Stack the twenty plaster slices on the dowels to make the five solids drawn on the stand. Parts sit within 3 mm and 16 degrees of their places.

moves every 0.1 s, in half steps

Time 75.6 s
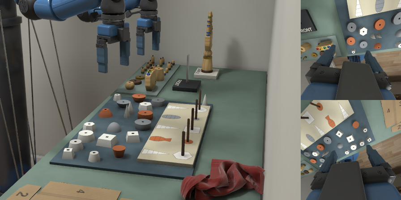C519 R473588584500600500444500417094e407547626 L499600693500600500444500417094e436566735

hold
B502498502
B506493507
B511485515
B517478523
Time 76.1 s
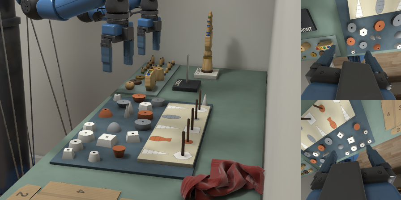C519 R477587583500600499447500415094e409547623 L500600692500600499447500415094e436566733

B522472528
B527466533
B530462538
B532460541
B533460542
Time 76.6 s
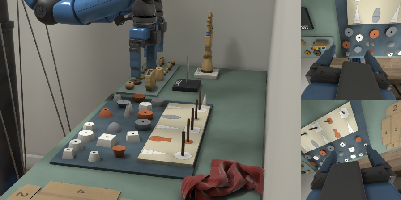C519 R497588573500600500459500409094e424547605 L505600684500600500459500409094e435566717

B533460542
L501500502 B532461541
B530463539
B527466535
B523471530
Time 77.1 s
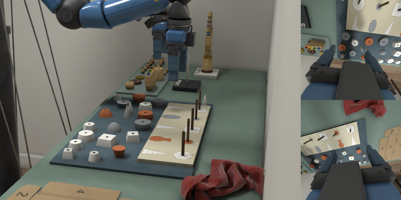C519 R521589567500600500473500404094e443547588 L511600678500600500473500404094e438566700

B518477524
B513484517
B507491510
hold
hold
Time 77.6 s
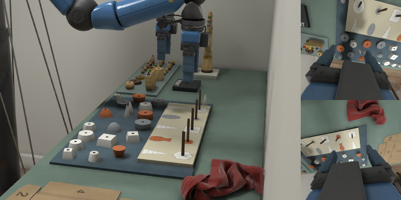C519 R528588566500600500477500403094e451547582 L513601677500600500477500403094e439566694

hold
hold
hold
hold
hold
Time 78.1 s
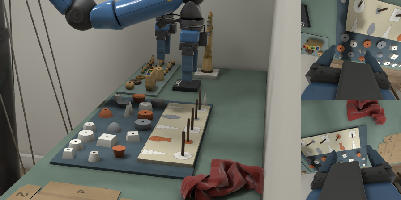C519 R527588566500600500477500403094e451547582 L513600677500600500477500403094e439566694

R498498501
hold
hold
R490500504499500498467 L494500506499500498474
R479500508499502498500 L488500510
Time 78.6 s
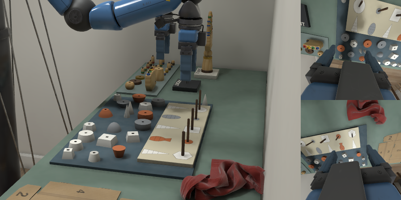C519 R527588567501600500477500403094e450548582 L513600678501600500477500403094e438566694

R462502515500504496500 L475498520500500496500
R444504524499506491500 L463498531499500491500
R423510532498506489500 L455500538498500489500
R410514538496508490500 L453500542498500489500
R404520539496508490500 L451500543498500489500
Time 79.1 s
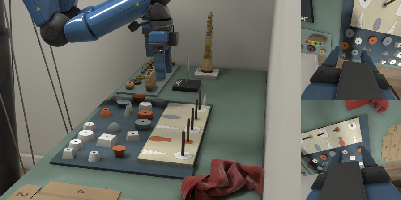C519 R507591575509600497471500404061e431560588 L502600687509600498477500403068e424569698

R404524539497506492500 L453500542498500489500
R404526539498506494500 L458500538499500491500
R404526539498506494500 L464500532497500492500
R404526539497504495500 L473500524498500494500
R409522539498502497500 L482500516
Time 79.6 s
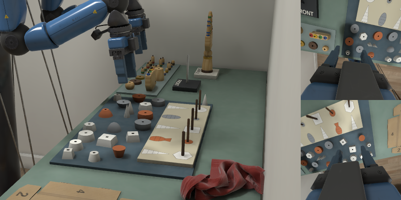C519 R481598586516599494467499406061e400569594 L492600696517599496477500403068e407568699

R422518533499502498500
R436514526 L498500501500500500500
R457510518
R476504511
R489502505
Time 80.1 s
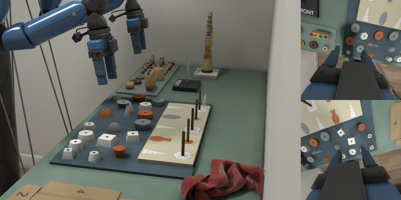C519 R468600591516598494466499406061e383568594 L491600696517599496477500403068e406568699

R497500502
hold
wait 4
R500502500 L500502500
R500512500e497512499 L500512500e498512501
R500526500e497528499 L500526500e500528500
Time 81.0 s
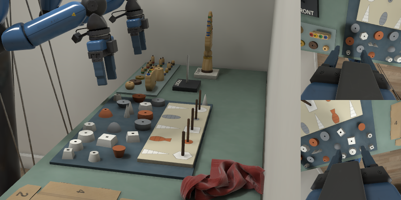C519 R467602591516598494466500406061e382569594 L492602696517599496477500403068e406569699

R500538500e497538499 L500538500e498538501
R500548500e496540500 L500548500e496540500
R500548500e496540500 L500548500e496540500
R500542500e497540499 L500542500e497540499
R500538500e498540501 L500538500e500540500
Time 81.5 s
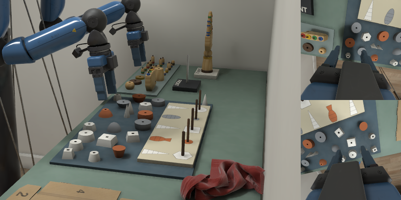C519 R467614591516599494466500406061e382580594 L492614696517599496477500403068e405580699

R500538500e498540501 L500538500e500540500
R500538500e498540501 L500538500e500540500
R500538500e498540501 L500538500e500540500
R500540500e497540499 L500540500e498540501
R500538500e498540501 L500538500e500540500
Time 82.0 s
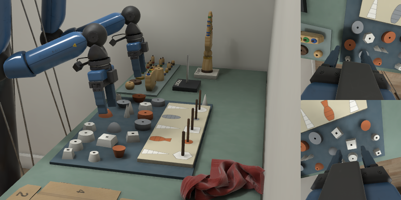C519 R467624591516599494466500406061e382591594 L492624696517599496477500403068e405591699

R500538500e498540501 L500538500e500540500
R500538500e498540501 L500538500e500540500
R500536500e500540500 L500536500e500540500
R500526500e503540501 L500526500e503540501
R500512500e503526501 L500512500e503526501
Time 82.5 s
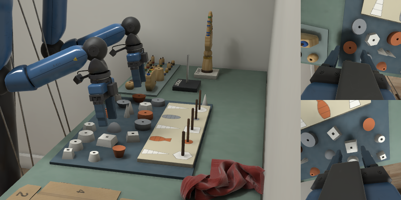C519 R467634591516598494466500406061e382602594 L492635696517599496477500403068e406602699

hold
hold
hold
hold
R500510500502500499500
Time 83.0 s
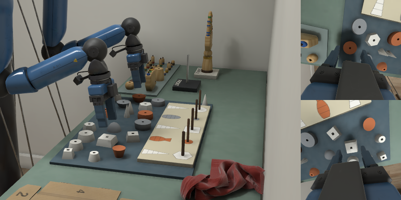C519 R467635591516598494466500406061e382603594 L491635696517599496477500403068e406603699

R501524502
R499538503
R501546502
R500546500
R500538500500500500494
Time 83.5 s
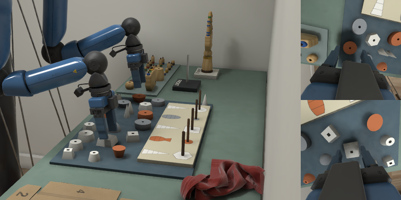C519 R468646592516599494466500406061e380602594 L491635696517599496477500403068e406603699

R500526500
R500514500
hold
R500502500500500500494
R500500500499500498494
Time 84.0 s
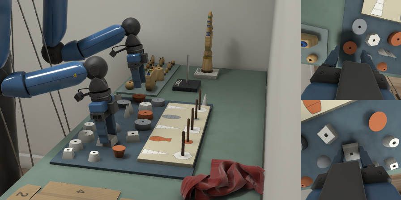C519 R468649592516598494466500406049e379602594 L491635696517599496477500403068e406603699

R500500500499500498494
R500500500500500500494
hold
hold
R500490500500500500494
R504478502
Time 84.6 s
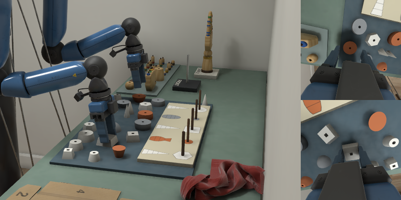C519 R468648592517598494466500406047e379602594 L491635696517599496477500403068e406603699

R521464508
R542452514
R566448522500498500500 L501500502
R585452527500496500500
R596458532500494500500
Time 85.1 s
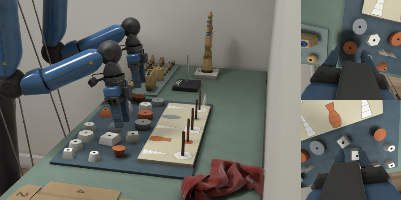C519 R481636596517598494467500406041e396603594 L491635697517599496477500403068e406603699

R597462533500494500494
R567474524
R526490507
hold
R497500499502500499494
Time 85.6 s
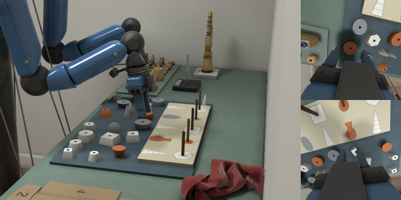C519 R496631601517598495470500405035e411601596 L492635697517599496477500403068e406603699

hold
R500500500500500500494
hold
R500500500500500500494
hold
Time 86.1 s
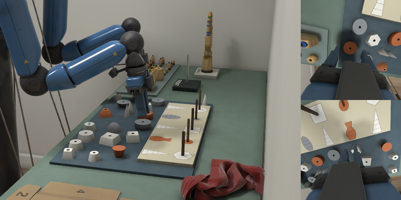C519 R496631601517598495470500405018e411601596 L492635697517599496477500403068e406603699

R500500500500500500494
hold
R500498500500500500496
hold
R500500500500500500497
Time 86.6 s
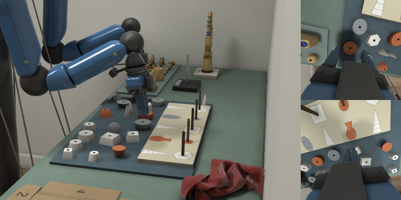C519 R496631601517598495470500405006e411601596 L492635697517599496477500403068e406603699

hold
R494500499500500500530
R486500497500502500500
R471502492500506500500
R454504487500508500500
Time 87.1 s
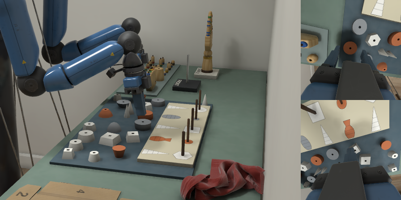C519 R492631600517598495468500405006e408602596 L492635697517599496477500403068e406603699

R440508484500510500540
R432512482500510500540
R431512480500512500500
R436512481498512501500
R448510485498508501500
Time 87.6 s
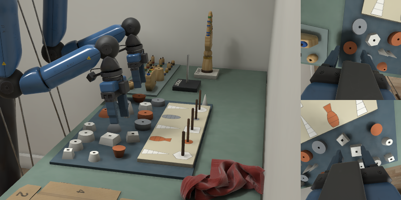C519 R475634595516598493458500409060e390603594 L491635696517599496477500403068e406603699

R466508491501504502500
R482504495501502502500
hold
hold
hold
R498500501
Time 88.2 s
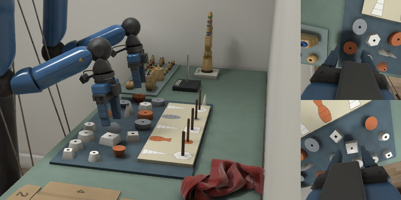C519 R470635594515599493456500410060e385603594 L492635696517599496477500403068e406603699

hold
hold
hold
R500510500
R498522501499502498500
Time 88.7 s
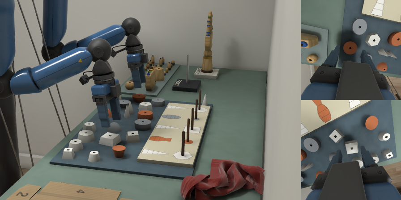C519 R470637594516599493456500410060e385603594 L492635697517599496477500403068e406603699

R497536499
R497546499500500500500
R500544500
R500538500500500500494
R500526500
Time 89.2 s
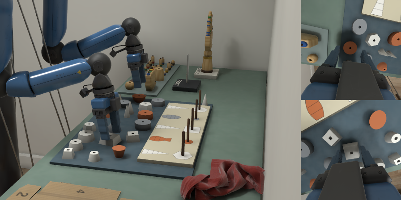C519 R469648594515598492456500410060e382603593 L492635696517599496477500403068e406603699

R498514501
hold
R500502500
R500500500500500500494
hold
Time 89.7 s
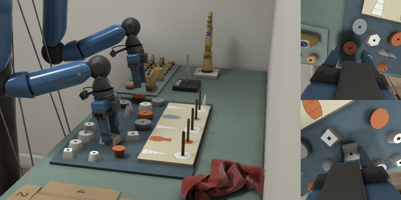C519 R469649594516598492456500410049e381603593 L492635696517599496477500403068e406603699

R500498500500500500494
hold
hold
R500490500
R503476501500500500494
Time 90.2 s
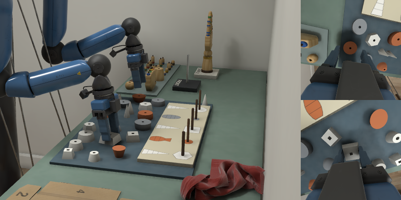C519 R469648594516598492456500410047e381603593 L492635696517599496477500403068e406603699

R514460503
R530448510
R556444517500496500500
R580448525500492500500
R595456530500490500500
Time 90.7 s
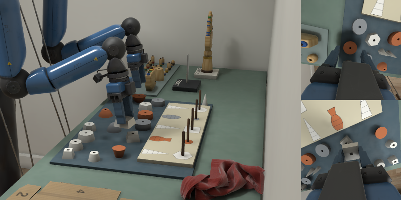C519 R484634598516598493459500409047e397603595 L491635696517599496477500403068e406603699

R600462531500490500500
R600468531500490500500
R600472531502490499500
R602476530502490499500
R603478532500490500500
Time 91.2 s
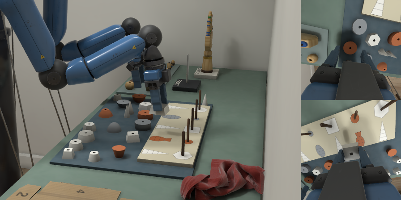C519 R512626607516599494468500405047e426597599 L492635696517599496477500403068e406603699

R603484532499490498500
R600488531501490497500
R585492527501492497500
R569496520501494497500
R549500514500494500500
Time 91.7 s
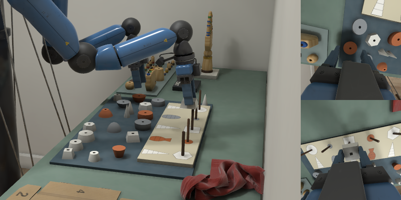C519 R534624614517598496475500403047e447585603 L492635697517599496477500403068e406603699

R527500509
R511500502
R503500501
hold
hold
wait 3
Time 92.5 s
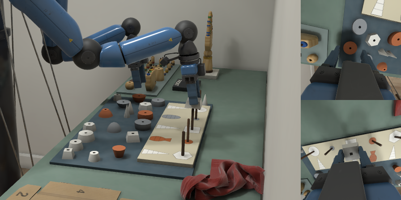C519 R538624615517599496477500403047e451582604 L492635697517599496477500403068e406603699

R497504499 L498510501
R497508499 L498522501
R498512501 L498536501
R498518501 L498546501
R498540501 L497544499
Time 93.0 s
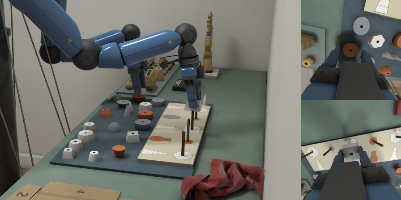C519 R538627615517599496477500403047e450583604 L491642697517599496477500403068e404602699

R500562500 L497536499500500500494
R500576500 L500524500
R500574500501500497500 L500514500
R500550500 L500506500
R499524498500500500516 L500502500502500499494
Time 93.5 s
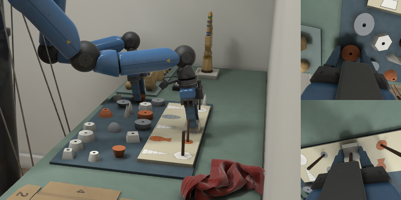C519 R538644615517598496477500403047e449584604 L491649697516599496477500403062e402602699

hold
R500500500 L500498500500500500494
hold
L500500500500500500494
hold
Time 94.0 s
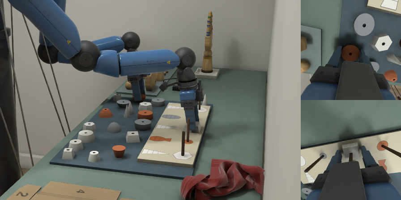C519 R538646615517598496477500403063e449584604 L491649697517599497477500403056e402602699

hold
R492498503 L499488498
R483496503 L502476492
R471492506 L511464472
R457490506 L519456448
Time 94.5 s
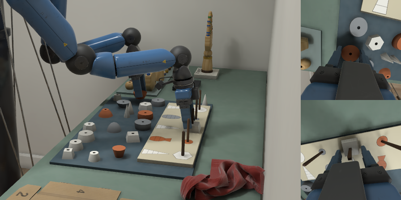C519 R533645616517598496477500403063e445586604 L493643692517599497477501403056e404602700

R437490502500498496500 L528456425
R424490496498494494500 L535460409
R412488487497490492500 L537466401
R403484481498488489500 L537470401
R399482479498486489500 L537474401
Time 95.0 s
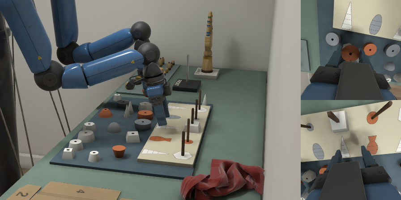C519 R510641613525597496484500401063e421599600 L503633667517599497477501403056e421603698

R398482477498486489500 L539474400
R398482477500486488500 L539476400
R397484475500486488500 L539478400
R399486474500488488500 L539482400
R400486476500488488500 L537482398
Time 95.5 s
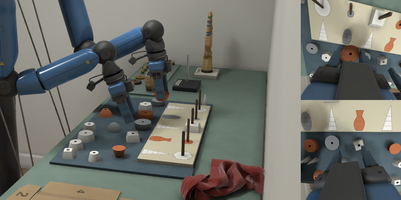C519 R482636607536593499497500400063e388603593 L513628639516599497477501403056e440599684

R398488477500486488500 L537482398
R398490477501486490500 L539484400
R409492479499488491500 L540488399
R420496482499490491500 L539490397
R435500487500492493500 L539490397
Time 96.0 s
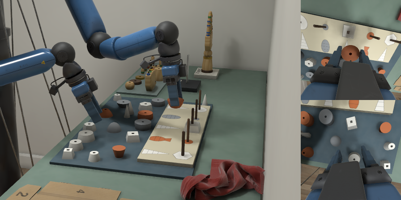C519 R457634601545589504509500400063e355595589 L524624611516599497477501403056e455588666

R450500492501494494500 L540492402
R468502494501496497500 L536496411
R481502496501498497500 L530498424
R490500499 L522500448
L514502470
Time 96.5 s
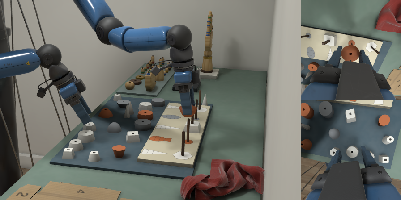C519 R450634600547588506511500401063e343588590 L531624591516599497477501403056e466572650

L509502487
R500500500
hold
hold
hold
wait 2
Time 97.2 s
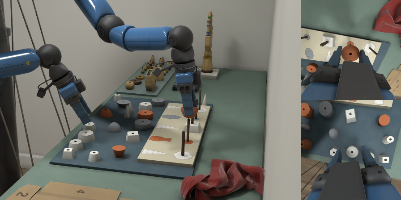C519 R450634600547588505511500401063e343588590 L532624590517599496477500403056e466570649

R501510502 L498502501
R503524501 L497506502
R503536501500498500500 L498512501
R500544500 L500520500
R500544500 L500540500
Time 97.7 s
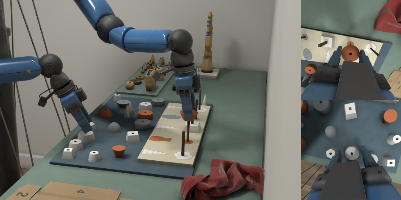C519 R451642600547588506512500401063e343588590 L532627590517599496477500403056e466571649

R498538501500500500494 L498564501
R500524500 L498578501
R500514500 L501578502
L501552502
R500500500500500500494 L498524501499500498516
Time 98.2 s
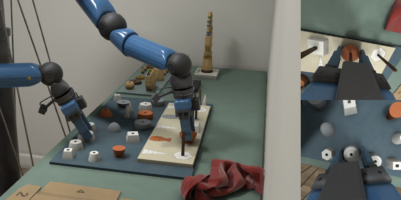C519 R451648600547588506512500401057e344589590 L532645590517599496477500403056e468568648

R500498500500500500494 L498508501
R499498503500500500494 L498502501500500500500
R501500502500500500494
R500500500 L501500502
R500500500500500500494
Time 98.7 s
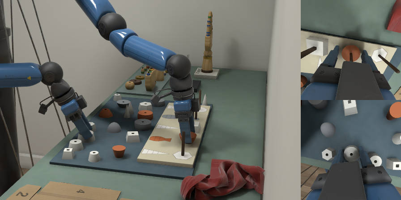C519 R451648600547588506512500401050e344589590 L532646590517598496477500403072e468568648

hold
hold
L489492502
R500498500 L478482507
R500494500 L463472521
R500486500 L452466537
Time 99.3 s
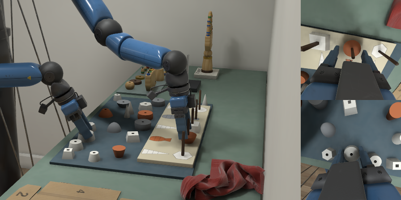C519 R451648600547588506512500401050e344589590 L527642592517598496477500403072e462576652

R509478506 L455468567
R519470514 L465474591499500498500
R537466524 L474480604501500497500
R552468533 L477482607501500497500
R567468543 L480482607501500497500
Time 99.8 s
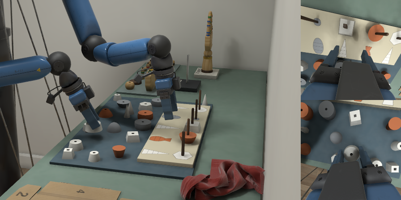C519 R458640605547588506512500401050e352593586 L518635616519598495477500403072e448593671

R577468551 L481484609501500497500
R583470556 L481484609
R588472560 L481486609501500497500
R588474560 L481486609
R590476559 L482486611501500497500
